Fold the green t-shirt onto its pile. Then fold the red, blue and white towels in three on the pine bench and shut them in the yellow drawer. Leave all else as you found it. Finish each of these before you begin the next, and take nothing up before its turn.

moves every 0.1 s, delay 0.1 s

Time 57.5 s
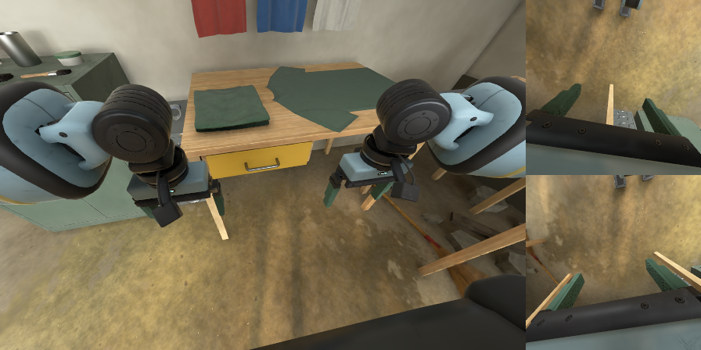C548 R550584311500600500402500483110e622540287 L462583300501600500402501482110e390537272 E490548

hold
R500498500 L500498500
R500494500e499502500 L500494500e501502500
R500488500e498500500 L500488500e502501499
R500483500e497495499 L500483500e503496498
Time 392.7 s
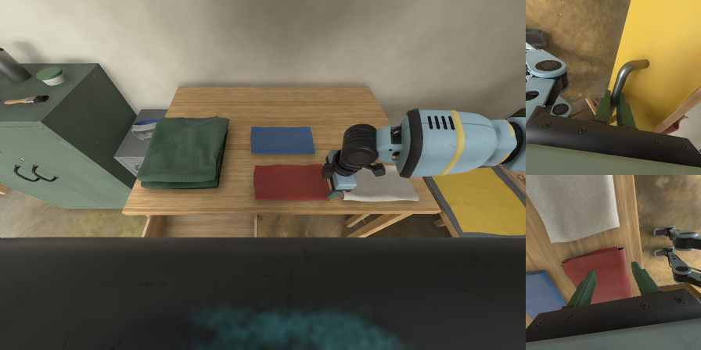C557 R552626323500600507501507400063e616543289 L447669247525574563499435576012e370592240 E500557

L497501485
R499499500 L497501486
L497501488
L497501489
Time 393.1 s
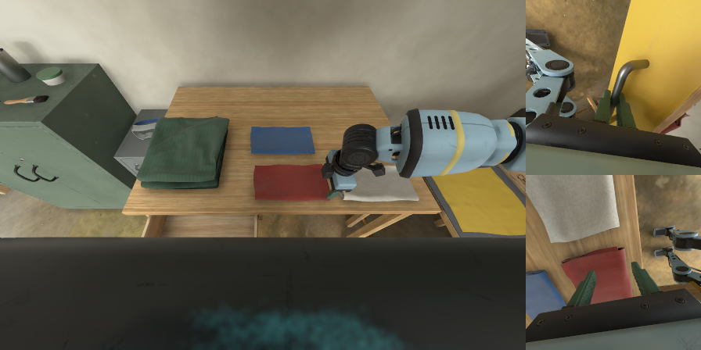C557 R551626323500600507501507400063e616543289 L447669242525574563499435576012e371593238 E500557

L497501490
L497501491
L497501492
L497501494
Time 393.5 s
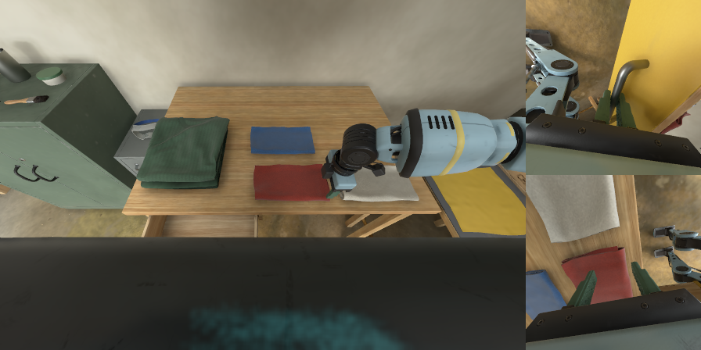C557 R551626323500600507501507400063e616543290 L447669238525574563499435576012e371594236 E500557

L497501495
L497501496
hold
hold
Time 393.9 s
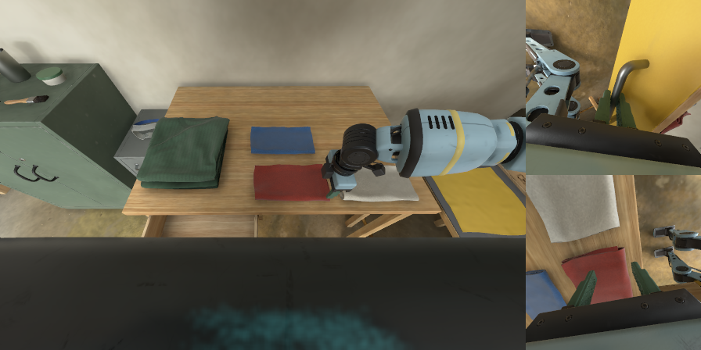C557 R551626323500600507501507400063e616543290 L447669237525574563499435576012e371594235 E500557

hold
L500500500500500500500
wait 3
L500500500500500500520
hold
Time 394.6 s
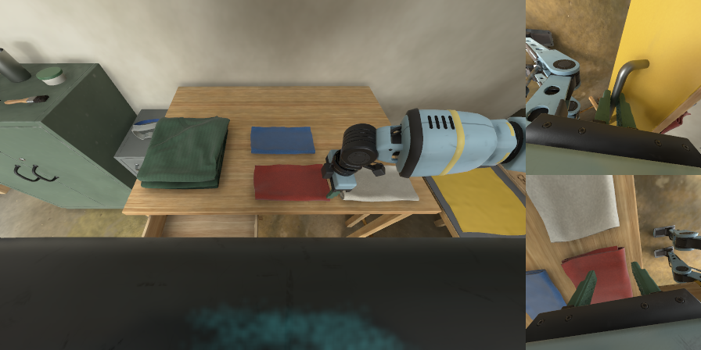C557 R551626323500600507501507400063e616543290 L447669237525574563499435576012e372594235 E500557

hold
hold
L499500499
L498501499
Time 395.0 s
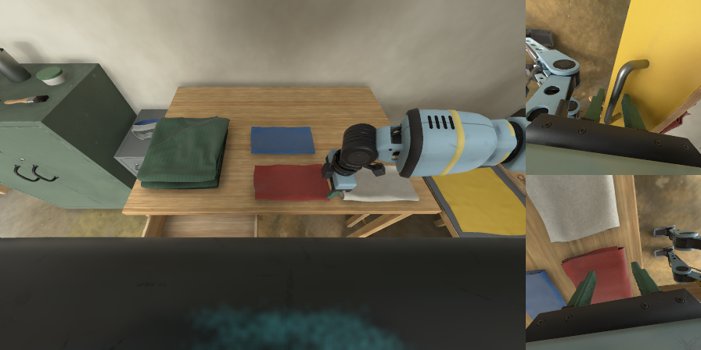C557 R551626323500600507501507400063e616543290 L447669237525574563499435576032e372594235 E500557

L497500498499500501500
L498499497
L499496496500501499500e495495492
L498493492499502498500e491490488
